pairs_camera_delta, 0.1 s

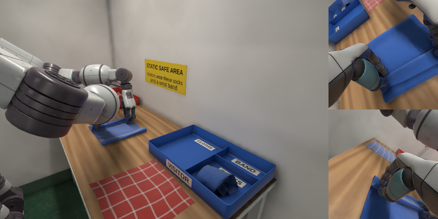R -376 85 994, -18 81 56, -56 -55 62, 5, tips 23 46 152, 30 72 154, 5 71 154. L -228 46 1092, -18 81 56, -56 -55 62, 4, tips 21 -47 153, 30 -71 155, 6 -73 154. Base. Camera 477, 1 -93 -36

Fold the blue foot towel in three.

R: position x=-1 y=-2 z=+2 rotation rx=-1.9 ry=+0.4 rz=-1.2 grip=+52 thumb thumb_x=-1 thumb_y=-28 thumb_z=+1 index index_x=+0 index_y=+26 index_z=+0 middle middle_x=+1 middle_y=+26 middle_z=+0 | L: position x=-1 y=-2 z=+2 rotation rx=-1.9 ry=+0.4 rz=-1.2 grip=+47 thumb thumb_x=+1 thumb_y=+29 thumb_z=+0 index index_x=+0 index_y=-22 index_z=-1 middle middle_x=+0 middle_y=-19 middle_z=+1 | base forward=+0 left=+0 turn_left=+0.0
